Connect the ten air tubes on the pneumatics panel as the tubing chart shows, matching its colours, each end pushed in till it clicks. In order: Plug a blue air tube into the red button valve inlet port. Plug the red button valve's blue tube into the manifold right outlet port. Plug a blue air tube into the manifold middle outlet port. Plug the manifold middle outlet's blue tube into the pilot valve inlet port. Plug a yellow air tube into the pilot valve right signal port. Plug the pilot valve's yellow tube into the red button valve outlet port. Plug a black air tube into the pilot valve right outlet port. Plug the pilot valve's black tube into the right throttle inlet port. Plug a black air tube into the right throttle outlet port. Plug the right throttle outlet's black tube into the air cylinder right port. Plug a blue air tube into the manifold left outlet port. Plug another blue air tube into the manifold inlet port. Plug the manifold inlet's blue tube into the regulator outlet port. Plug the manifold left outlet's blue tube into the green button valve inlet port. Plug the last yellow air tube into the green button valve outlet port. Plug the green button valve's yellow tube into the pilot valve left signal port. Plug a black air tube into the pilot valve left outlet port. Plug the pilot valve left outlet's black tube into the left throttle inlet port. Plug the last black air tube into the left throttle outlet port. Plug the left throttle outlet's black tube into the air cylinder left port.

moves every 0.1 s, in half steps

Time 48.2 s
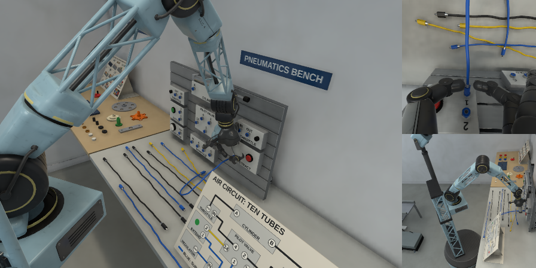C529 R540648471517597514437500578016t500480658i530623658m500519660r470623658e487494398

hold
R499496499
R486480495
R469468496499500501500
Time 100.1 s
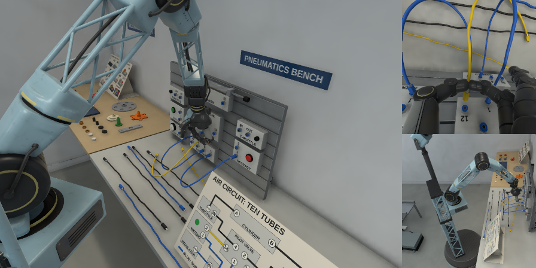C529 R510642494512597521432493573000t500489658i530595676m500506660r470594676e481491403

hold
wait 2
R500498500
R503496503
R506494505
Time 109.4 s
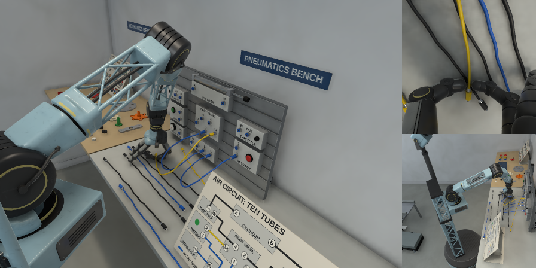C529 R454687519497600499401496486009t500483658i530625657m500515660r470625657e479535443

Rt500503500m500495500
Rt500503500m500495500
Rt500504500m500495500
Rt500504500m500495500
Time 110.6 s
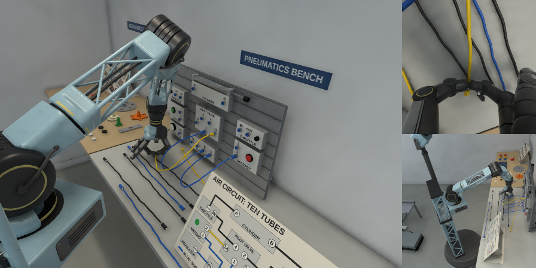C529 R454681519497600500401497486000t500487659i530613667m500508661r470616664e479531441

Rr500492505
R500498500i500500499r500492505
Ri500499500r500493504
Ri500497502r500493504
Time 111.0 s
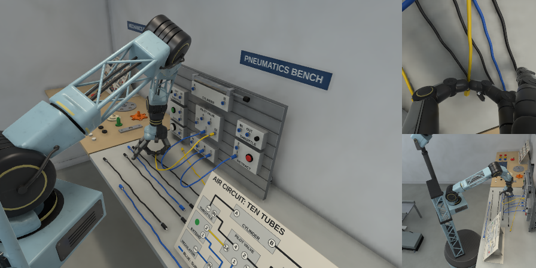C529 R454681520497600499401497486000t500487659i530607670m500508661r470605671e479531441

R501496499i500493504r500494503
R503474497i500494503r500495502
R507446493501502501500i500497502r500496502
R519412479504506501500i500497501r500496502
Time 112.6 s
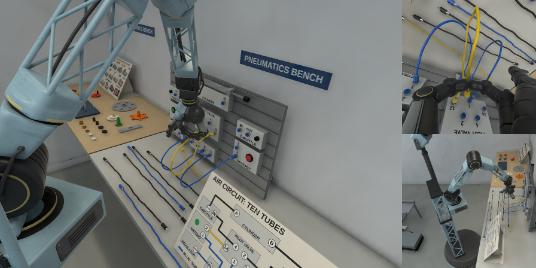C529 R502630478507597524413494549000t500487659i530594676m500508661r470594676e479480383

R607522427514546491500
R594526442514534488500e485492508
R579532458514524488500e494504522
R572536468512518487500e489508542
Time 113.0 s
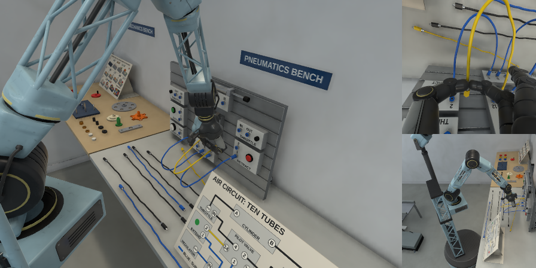C529 R524636465521593531430492571000t500487659i530594677m500508661r470594676e477479383

R554532485508510491500e489512547
R537524504504504496500e495516544
R523514510501502496500e497512533
R507508507
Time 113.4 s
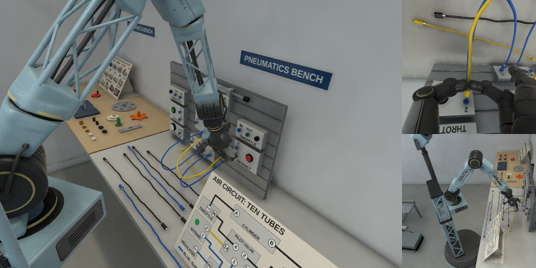C529 R533641464526590533433492574000t500487659i530594677m500508661r470594676e478482390

R500502503
hold
hold
hold
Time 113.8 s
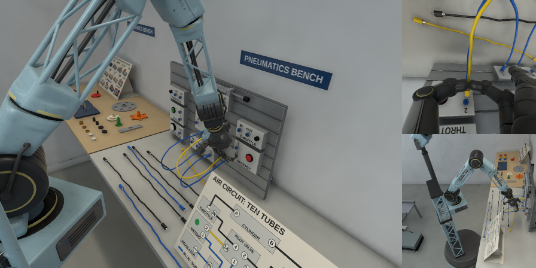C529 R533642465527590533433493574000t500487659i530594677m500508661r470594676e477482391

R500498500
hold
hold
hold
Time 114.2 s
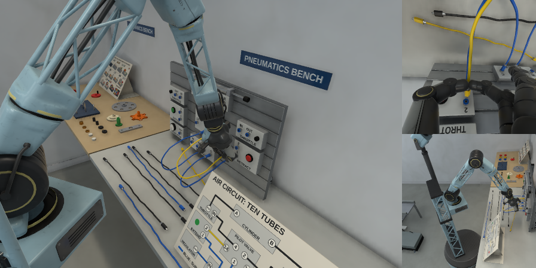C529 R533641465527590533433493574000t500487659i530594677m500508661r470594676e477482391

R501500501
R504498504
R507496504
R509494505
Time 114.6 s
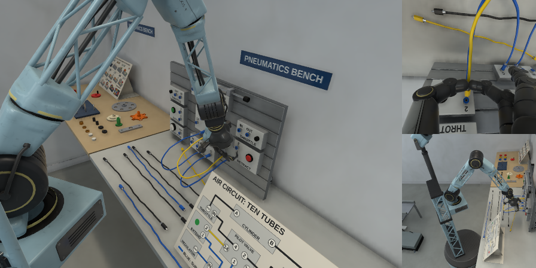C529 R535641465527590533433493574000t500487659i530594677m500508661r470594676e478483391

R507494507
R507496507
R507496507
R509494505
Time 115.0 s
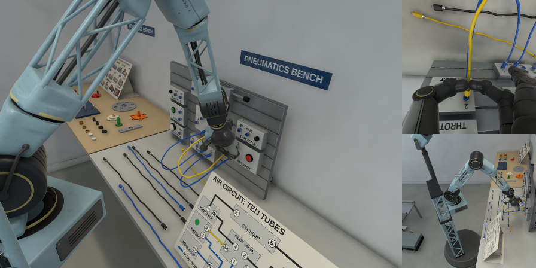C529 R536640467527590533433493574000t500487659i530594677m500508661r470594676e480483389

R509496505
R506500505
R506504505
R507504507
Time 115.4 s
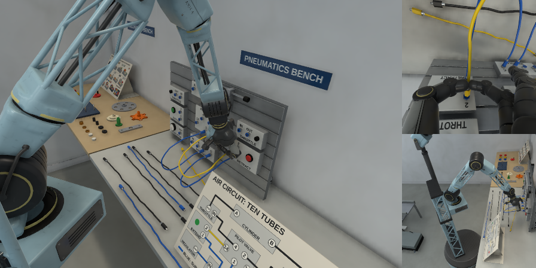C529 R538640468527590533433493574000t500487659i530594677m500508661r470594676e482484388

R507502507
R509500508
R510500509
R499498499
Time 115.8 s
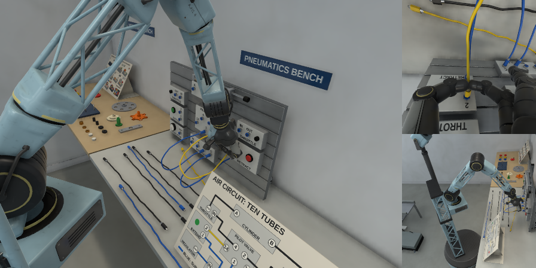C529 R539641469527590533433493574000t500488659i530594677m500508661r470594676e483486388

hold
hold
hold
Rm500473480
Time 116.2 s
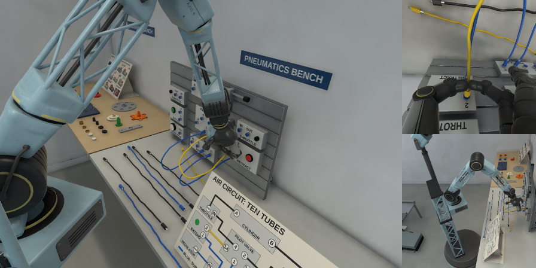C529 R538640469527590533433493574000t500488659i530594677m500508661r470594676e482485388

hold
hold
R503498503
R506496505
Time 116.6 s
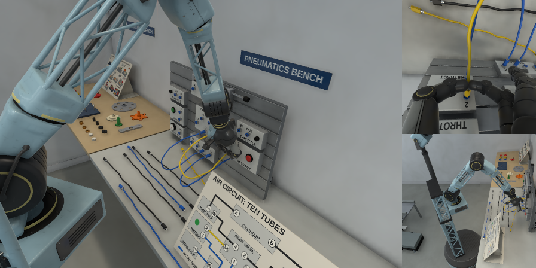C529 R538640469527590533433493574000t500488659i530594677m500508661r470594676e482485388

R509496508
R512496511
R513496512
R513494512
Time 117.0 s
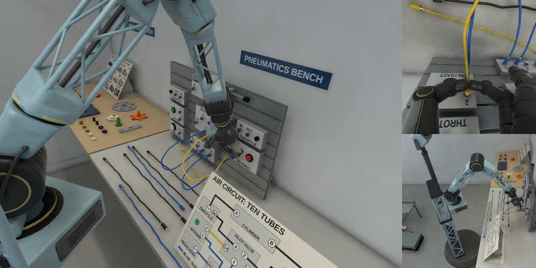C529 R540639470527590533433493574000t500488658i530594677m500508661r470594676e484486387

R512496511
R513498512
R513500512
R510504509t500516490i500501500m500475483r500501500
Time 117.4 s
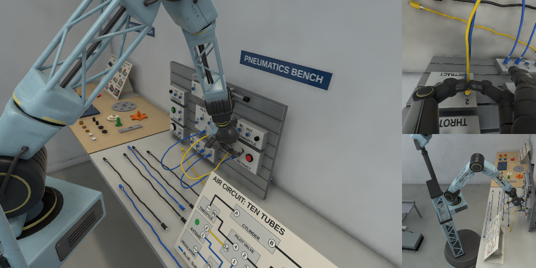C529 R541639470527590533433493574000t500488658i530594677m500508661r470594676e485486387

Rt500516489i500501499m500475482r500502499
Ri500501499m500474481
R510500509t500517489
Rt500517488m500473480
Rr500499500
Ri500499501
hold
R507500507t500516489i500501500m500475482r500501500
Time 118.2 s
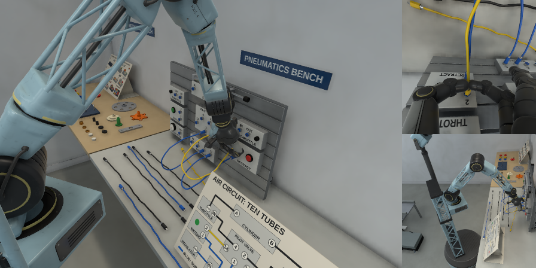C529 R541639470527590533433493574000t500488658i530595676m500508661r470595676e485486387

R503500503t500509493i500511494m500485489r500511495
R499500501t500498498i500520489m500501497r500518490
R500500503t500493499i500521487m500509499r500522487
Rt500492500i500516489m500510500r500519487
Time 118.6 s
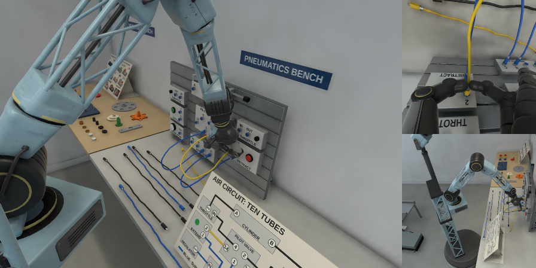C529 R540639470527590533433493574002t500486657i530615666m500511659r470612667e484486387

Rt500493501i500507494r500513490
Rt500497501m500503501
Ri500505496
hold
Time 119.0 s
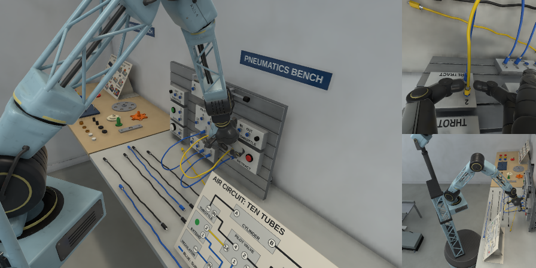C529 R540639470527590533433493574016t500479658i530619662m500518660r470625657e484486387

hold
Ri500505496
hold
hold
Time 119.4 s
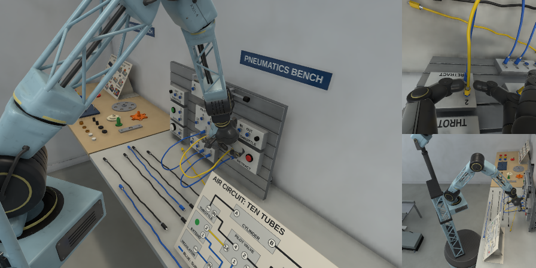C529 R540639470527590533433493574016t500479658i530624658m500518660r470625657e484486387

Ri500501499
R496492496500498500500
R481474488499496501500
R461458489499488501500
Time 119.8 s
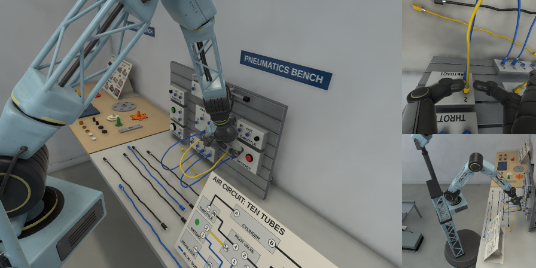C529 R537636469526591533431493572016t500479658i530625657m500518660r470625657e484484384

R435454506496472502500e496478448
R418460525493458505500e506490452
R404472546490448508500
R398482559488440508500
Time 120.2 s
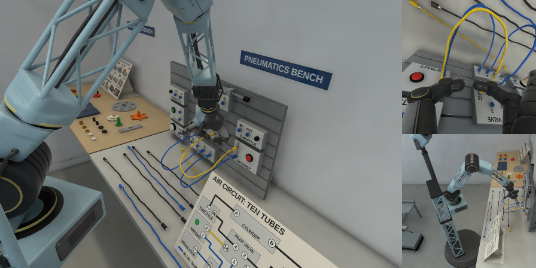C529 R519628475512593534412495547016t500479658i530625657m500518660r470625657e484482375

R397490566486436506500
R393494570485434505500
R391498569482436505500
R391504569480438504500
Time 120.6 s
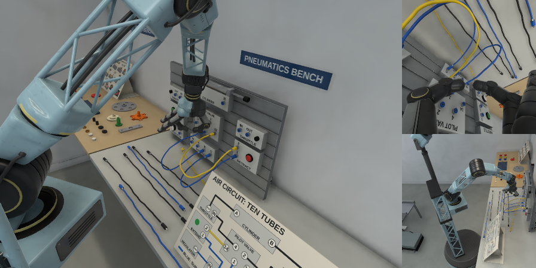C529 R495627489496597523400495501016t500479658i530625657m500518660r470625657e494491378

R396520570482444499500
R400538571484452496500
R407554570487460496500
R414564568490466496500e494566608
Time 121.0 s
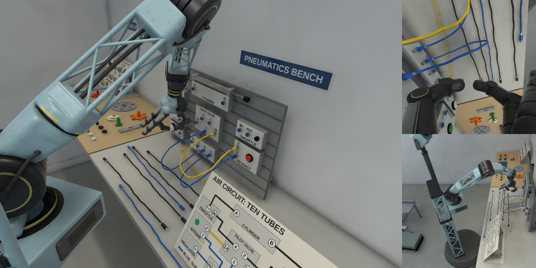C529 R474636504492599509406496467016t500479658i530625657m500518660r470625657e496503400

R420570567493470496500e488570605
R421572569493472496500e477570603
R421574569494472495500e467572602
R423574567496474496500
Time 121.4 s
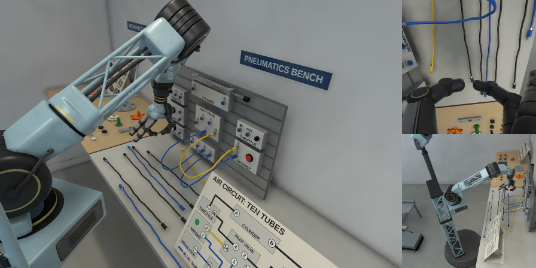C529 R457652519494600501415495447016t500479658i530625657m500518660r470625657e491519423

R424574566497474494500
R427572563495474493500
R441556549497480494500
R465534530500488497500
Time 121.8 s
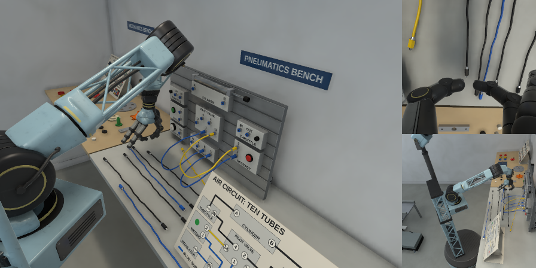C529 R443666531497600497425495434016t500479658i530625657m500518660r470625657e481534441

R487512515503494497500
R495504506
hold
R500500500501500501500
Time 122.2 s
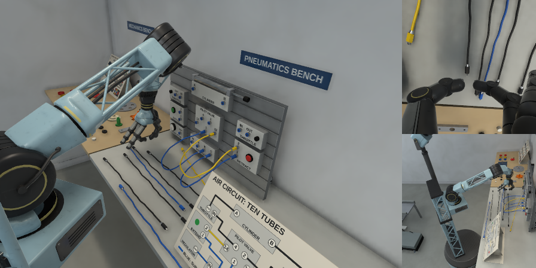C529 R442667533498600497426497432016t500479658i530625657m500518660r470625657e479536444

hold
hold
R504516496
R508534491
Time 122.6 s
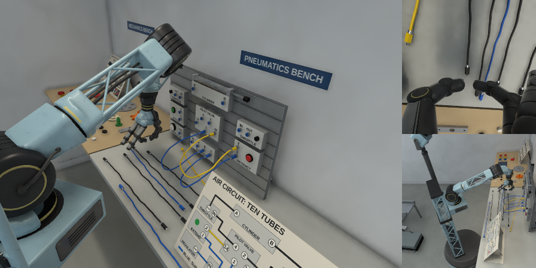C529 R443669532497600498426497432016t500479658i530625657m500518660r470625657e479537444

R514550488500498500500e513528504
R516554485e517532502
R518556484500498500500
R515552487
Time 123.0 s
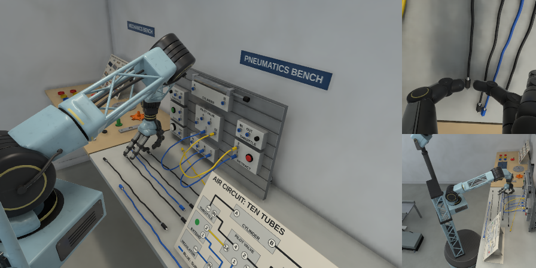C529 R446681529498600497427496431016t500479658i530625657m500518660r470625657e482543444

R509546490
R505538494
R503526497
R500514500
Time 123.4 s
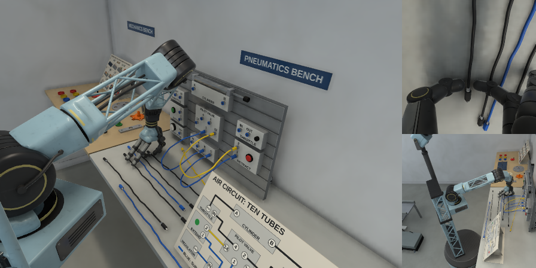C529 R447689528498600497427496431015t500480658i530625657m500518660r470625657e483548446

R499504501
hold
R500502500
hold
Rt500500501
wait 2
R499500499
R499498499t500501501m500498500
Rt500505500m500495500
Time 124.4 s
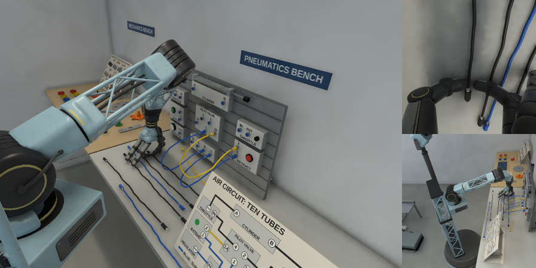C529 R447689528498600498427497431014t500480658i530625657m500518660r470625657e482548446

Rm500495500
Rt500505500m500495500
Rt500504500m500495500
Rt500504500m500495500
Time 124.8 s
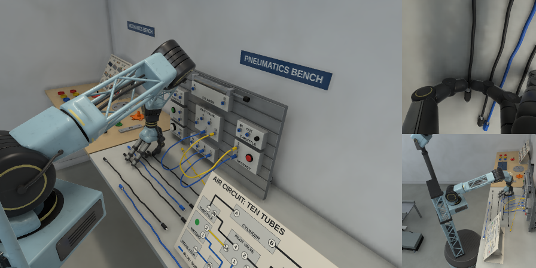C529 R447688528498600498427497431002t500486658i530625657m500512661r470625657e482548446

Rt500504500m500494500
Rt500505499m500494499
Rt500503497i500499501m500494496
Rt500510493i500495504m500483489r500497503
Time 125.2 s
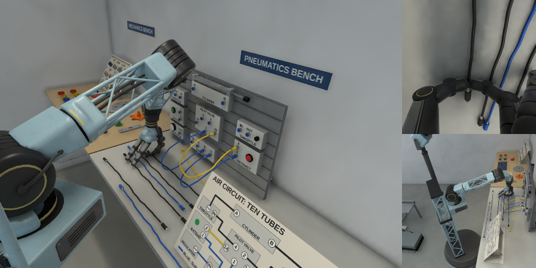C529 R447688528498600498427497431000t500487659i530624657m500510661r470625657e482548446

Rt500516489i500493506m500475482r500493506
Rt500517489i500492506m500473481r500491508
R500498500i500492506r500492506
R501492501i500492506r500492506
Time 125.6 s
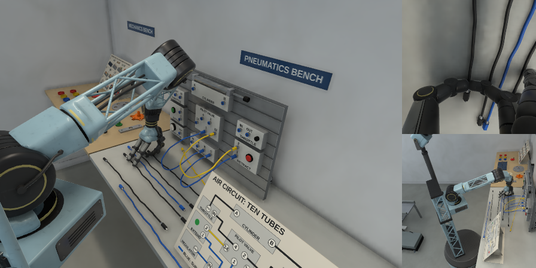C529 R447688528497600497427496431000t500489657i530617663m500507659r470615666e483548446

R501482501i500492506r500493505
R501472501i500492505r500496503
R500468500t500513492i500492505m500479486r500498501
R500478500t500510494i500492505m500484490r500498501
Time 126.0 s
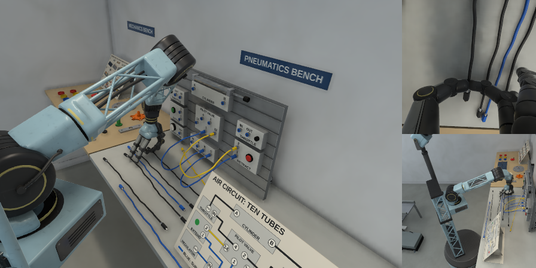C529 R447682528498600498427497431000t500489658i530607670m500507660r470607671e483544444

Rt500507496i500492505m500488493r500499501
Ri500492504r500497502
Rt500508495i500494503r500498501
Ri500495502m500487492r500500499
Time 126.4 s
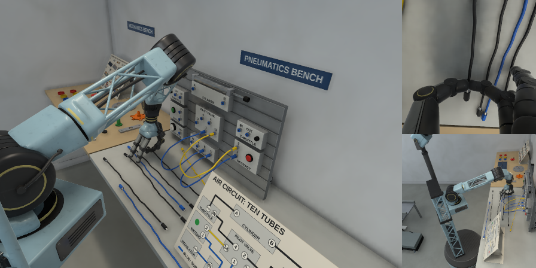C529 R447682528498600498427497431000t500489658i530598675m500507660r470604673e482544444

R499496499t500509495i500496502m500486492r500501499
R496474499500502500500m500486491r500497501
R493446499500506500500t500510494m500485490r500494503e504468484
R482412499501516501500
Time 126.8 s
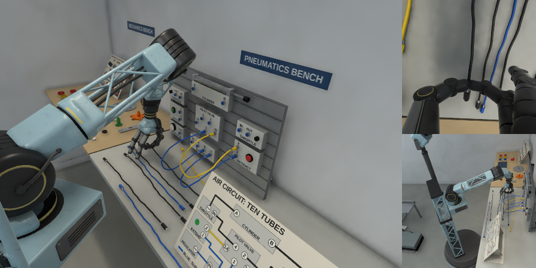C529 R446674528497600498425497434000t500489658i530594677m500507660r470600674e483540443

R467388497503528503500t500511493m500483489r500495502
R455378496503538503500t500512493m500482488r500496502
R447380495504542504500t500513492m500479486r500496501
R445382496506544503500t500515490m500477483e463410466
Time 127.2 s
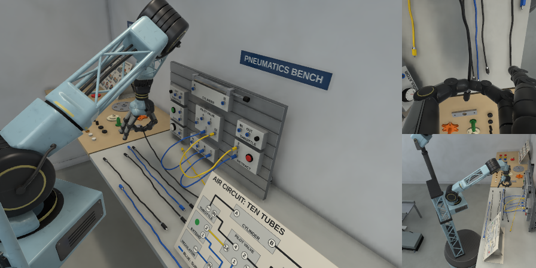C529 R436648527496600503409497458000t500489658i530594677m500507660r470595676e477520436

R445382496504546501500t500516489m500475481
R442382496504546501500
R440382497504546501500
R442382496506546500500t500516489
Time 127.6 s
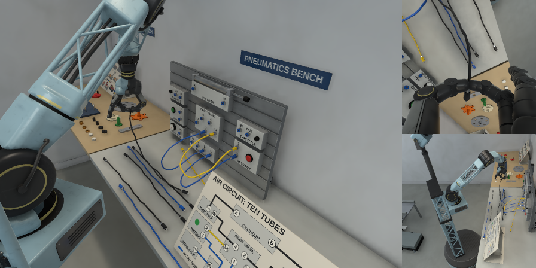C529 R424626527497600509401498487000t500489658i530594677m500507660r470594676e465500428

R442384496506544500500e439428458
R440384497506544500500
R442386501504544498500
R434396513504542498500
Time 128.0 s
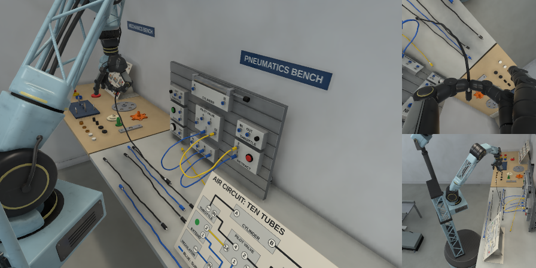C529 R410597526502599514403499525000t500488659i530594677m500509661r470594676e450485419

R430410526504536498500m500472480
R465410533501514499500
R507398528497488500500t500518487e506498497
R540386512496476502500m500472479e526494483
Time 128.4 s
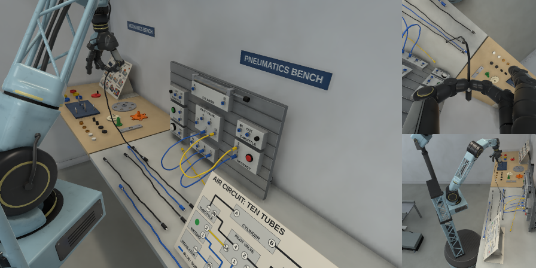C529 R405576532503599514405499530000t500488659i530594677m500509661r470594676e442481418

R554384497496478502500e525486469
R567396485499482501500e526482459
R585420478497488500500
R603474470497498500500
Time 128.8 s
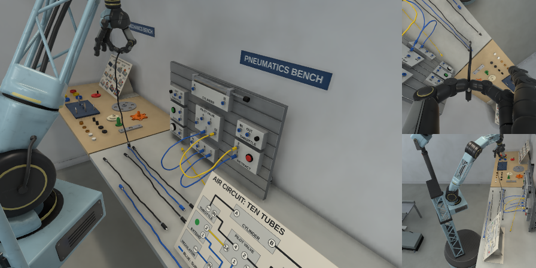C529 R420556528501599514402498519000t500488659i530594677m500509661r470594676e448477409

R609530464500510500500
R603570461501518499500
R594584462503522497500
R590590463503522497500e527498473
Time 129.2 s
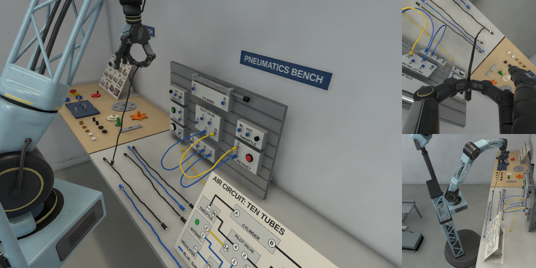C529 R442571520504599515405499533000t500488659i530594677m500509661r470594676e454474400

R587588463501522499500
R590588463503522500500
R589588465504522498500
R587588463503522497500
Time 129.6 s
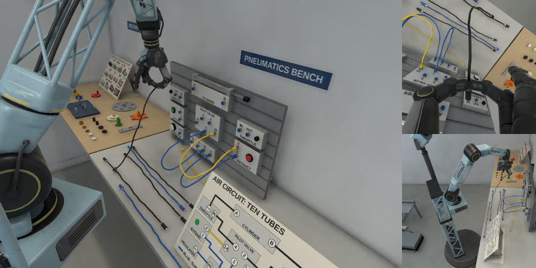C529 R462590513507598516412499548000t500488659i530594677m500509661r470594676e460475397

R586588465503522497500
R589590465503522497500
R589588465503522497500
R586588465501522496500e533522511
